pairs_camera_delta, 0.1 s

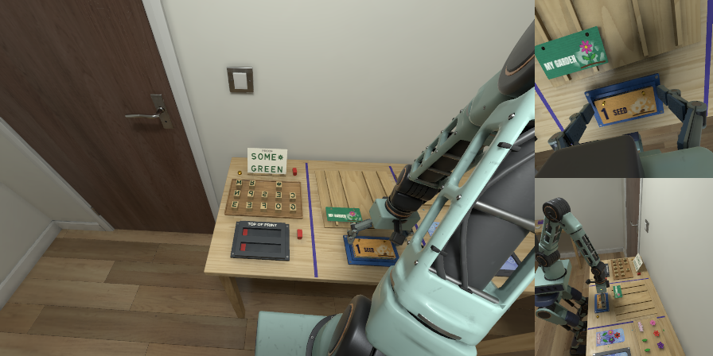R 330 198 697, 0 67 74, 100 4 -3, 129. Base. Camera 681, 0 -67 -74

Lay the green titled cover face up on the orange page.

position x=-8 y=-21 z=+0 rotation rx=+0.0 ry=+0.0 rz=+0.0 grip=+5 | base forward=+0 left=+0 turn_left=+0.0
